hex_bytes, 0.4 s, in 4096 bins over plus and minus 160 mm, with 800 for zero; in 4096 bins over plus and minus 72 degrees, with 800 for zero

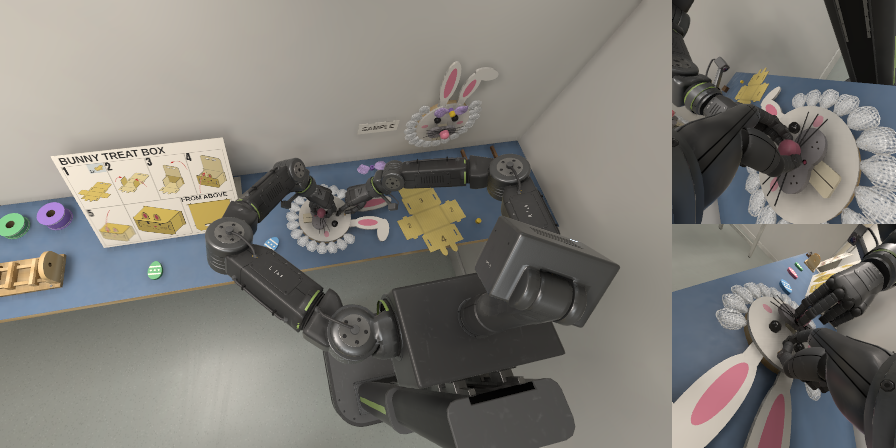R 121 996 494, -4 100 -1, -99 -4 -14, 0, tips 28 66 79, 24 92 102, 5 34 54, -9 31 49, -19 31 46. L 17 962 466, -1 100 -1, -98 -1 20, 20, tips 17 -23 105, 20 -55 105, 5 -56 106, -8 -34 49, -18 -34 44. Base. Camera 1019, 6 91 41, 100 -7 0

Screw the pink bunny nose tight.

800800800800800800FFF80080080080A8118008008008008008008008008008008088027FF800800800A547F28588088017B78028007B380C800800800800800800800800800
